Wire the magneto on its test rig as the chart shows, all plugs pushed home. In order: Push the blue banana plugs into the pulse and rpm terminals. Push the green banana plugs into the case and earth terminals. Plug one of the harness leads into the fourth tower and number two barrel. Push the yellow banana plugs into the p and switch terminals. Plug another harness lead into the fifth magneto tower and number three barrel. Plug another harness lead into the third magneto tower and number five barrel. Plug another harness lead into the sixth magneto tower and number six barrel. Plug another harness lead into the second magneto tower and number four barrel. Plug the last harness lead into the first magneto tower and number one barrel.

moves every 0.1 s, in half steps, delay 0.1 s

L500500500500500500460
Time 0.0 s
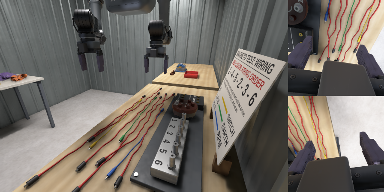C522 R438530413500600500408500540094e422491500 L517539431500600500408500540094e539493518

L500516497497502497460
L502540496492506494460
L509562492495510491460
L515576487504508489460
L516582479514506489461
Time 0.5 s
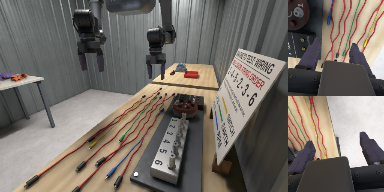C522 R438530413500600500408500540094e422491500 L517547430505600497410505544061e546493517

L517582476521506488500
L514580473525504490500
L513574471528500490500
L511568475531500490500
L509560480529500491500
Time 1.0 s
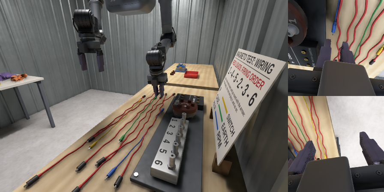C522 R438530413500600500408500540094e422491500 L522571423516597520413505548022e542498498

L507550486529498491500
L508542494530496489500
L506528498522498492500
hold
hold
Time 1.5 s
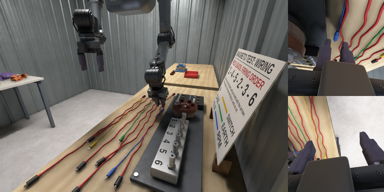C522 R438530413500600500408500540094e422491500 L524583420523587543412500548022e535499476

hold
L501500504500500500490
L512506527505500496500
L525512549511500494500
L530516556512500493500
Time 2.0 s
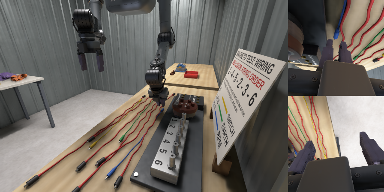C522 R438530413500600500408500540094e422491500 L526584424525586545412500548012e536499478

L527520548511500494500
L521522542511500494500
L518524537509500495500
L513524525506500498500
L507522515
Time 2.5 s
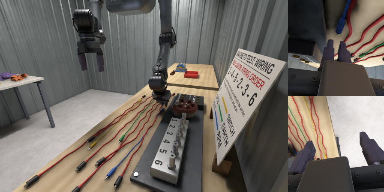C522 R438530413500600500408500540094e422491500 L532589436529580553412500548012e538499481

L504518505
L500514500
L499508498
hold
L500500500500500500500
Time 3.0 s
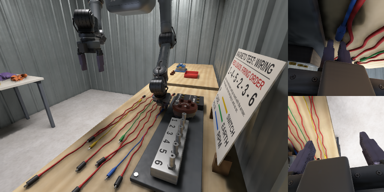C522 R438530413500600500408500540094e422491500 L533593438529579554412500548012e538499480

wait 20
L500500500500500500505
hold
hold
hold
hold
hold
L499500498
L494500489
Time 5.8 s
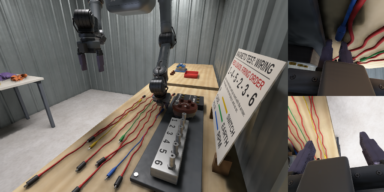C522 R438530413500600500408500540094e422491500 L533593438529579554412500548017e538499480

L488500479
L482500466
L480502462
L483502467
L486502473498500501483
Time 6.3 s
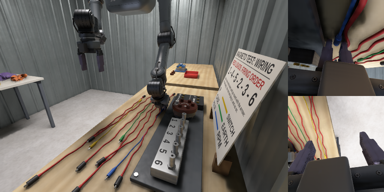C522 R438530413500600500408500540094e422491500 L530593432530578555412500548017e535498473

L486504473
hold
hold
hold
hold
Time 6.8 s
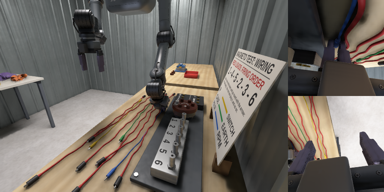C522 R438530413500600500408500540094e422491500 L528593429530578555412500548011e533497469

hold
hold
L497494500
L495486504
L494478521
L489476540500502500500
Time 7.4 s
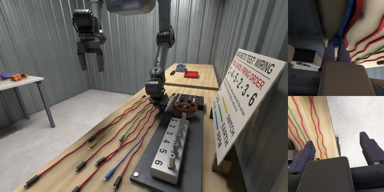C522 R438530413500600500408500540094e422491500 L527592428529579554412500548010e534498471

L481486565
L474496581502502499500
L474498588502502499500
L477500589500502500500
L480502589500502500500
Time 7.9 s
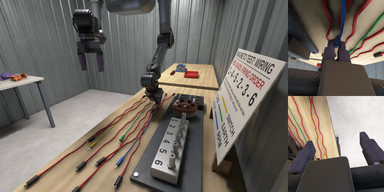C522 R438530413500600500408500540094e422491500 L522588446530579553413500549010e537499489

L481500591500504500500
L484500591
L488500590
L491500590500502500500
L492500592500504500500
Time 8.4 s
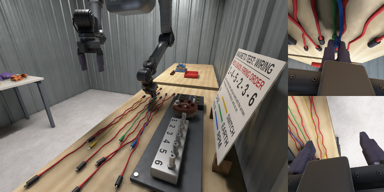C522 R438530413500600500408500540094e422491500 L517588472532579552414500551010e542496507

L495502592
L497502591503502500500
L498500589
L501500590500502500500
L505500591500504500500
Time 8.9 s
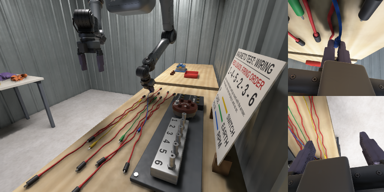C522 R438530413500600500408500540094e422491500 L516588495533579552416500554010e548491521

L507500590
L506500570
L505500553
L507500543500502500500
L506500542
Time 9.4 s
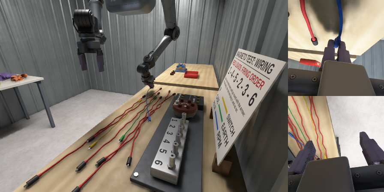C522 R438530413500600500408500540094e422491500 L518588518534579551417500555010e555485528

L505500525
hold
hold
hold
hold
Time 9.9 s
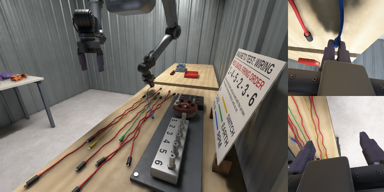C522 R438530413500600500408500540094e422491500 L519588524535579551417500556010e557484530

L500494500
L502488499497502503500
L513480494485506507500
L525472490476512512500
L535468486474512519500
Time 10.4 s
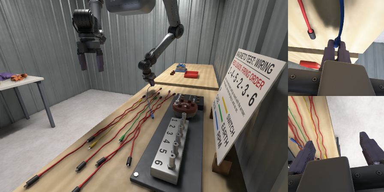C522 R438530413500600500408500540094e422491500 L520585523533584544419501559010e562482529

L536470481475510526500
L531476477481508531500e573440504
L522484477489506530500e544442526
L510492484492502519500
L502498496498500507500
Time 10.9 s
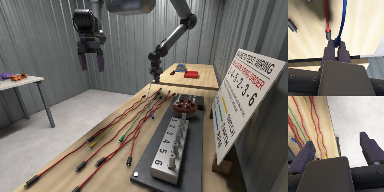C522 R438530413500600500408500540094e422491500 L528578518514596526424493565010e584467529

hold
hold
hold
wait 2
L502500499500502500500 B500500502
L500500497 B500500503
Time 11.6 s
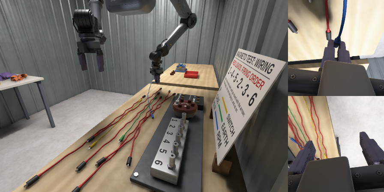C522 R438530413500600500408500539094e422491500 L528578517512596526424492565010e584466530

B500500504
L497500497500502500500 B501501505
B501501506
L501500494500504500500 B501501507
L499500498500504500500 B501501509
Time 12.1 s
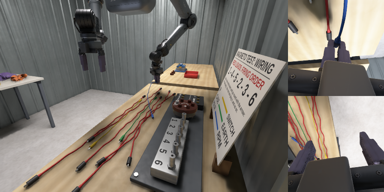C522 R441530411500600500407500538094e423491499 L528578517512596525425492565010e584466531

L499500496500504500500 B501501510
L499500496500504500500 B501501511
L498500494500504500500 B501501511
L498500494500506500500 B501501512
L496500493500506500500 B501501514
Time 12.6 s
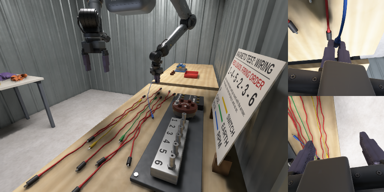C522 R445530409500600500406500534094e424491496 L528578517512596525425492565010e584467532

L498500494500506500500 B501501515
L499500493500506500500 B501501515
L498500491500506500500 B502502516
L495500491500506500500 B502502517
L497500490500508500500 B502502518
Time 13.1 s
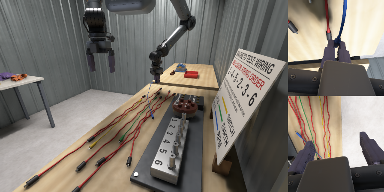C522 R453530407500600500404500528094e426491492 L528578517512596525425492565010e585469535

L496500493500508500500 B501502519
L496500493500508500500 B501502520
L498498491500508500500 B502502520
L497498490500508500500 B502502521
L495500488500508500500 B502502521
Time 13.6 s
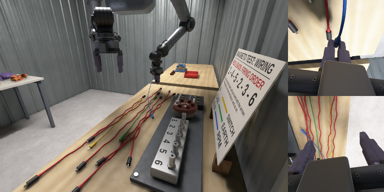C522 R461530404500600500402500522094e429491487 L528578517512596525425492566010e585471538

L495502491500510500500 B502502522
L497500490500510500500 B502502522
L498500488500508500500 B502502523
L495500491500508500500 B502502523
L495500491500510500500 B502502524
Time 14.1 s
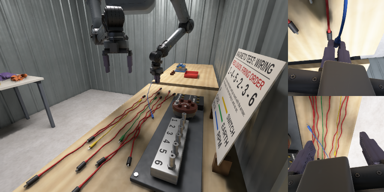C522 R473530401500600500401500512094e433491482 L528578517512596526425492565010e584473542

L497500487500510500500 B502502524
L497500490500510500500 B503502524
L494500489500510500500 B503502524
L495500488500510500500 B502503524
L497500490500510500500 B502503524
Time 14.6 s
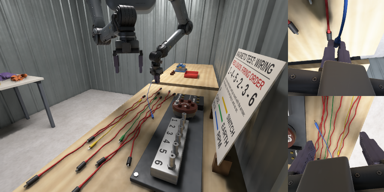C522 R484530400500600500400500504094e437491476 L528578517513596525425493566010e584476546

L497500490500510500500 B502502524
L494500487500510500500 B502502525
L495500488500510500500 B502502524
L498500491500510500500 B502502524
L497500490500510500500 B502502524
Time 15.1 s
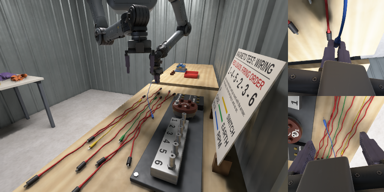C522 R496530399500600500400500494094e443491471 L528578517513596525425492566010e583478550

L495500488500510500500 B503503524
L495500488500508500500 B503503523
L498500488500508500500 B502502523
L495500491500510500500 B502502522
L495500491500510500500 B502502522
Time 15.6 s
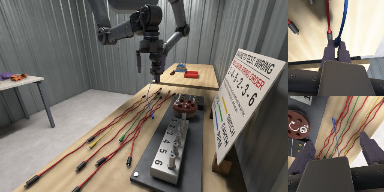C522 R509530400500600500401500484094e448491466 L528578517513596525425492566010e581480554

L498498488500508500500 B502502521
L495498491500508500500 B502502521
L494500492498508501500 B501502520
L497500490500508500500 B501502519
L496500493500508500500 B502502519
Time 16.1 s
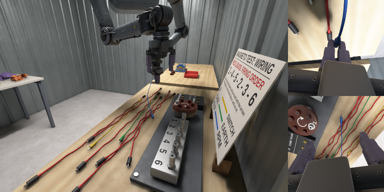C522 R519530401500600500403500476094e453491462 L528578517513596525425493566010e580482557

L495500491500506500500 B502501518
L500500490500506500500 B502501517
L495500494501506502500 B501502516
L498500494500506500500 B501502516
L499500496500506500500 B502501515
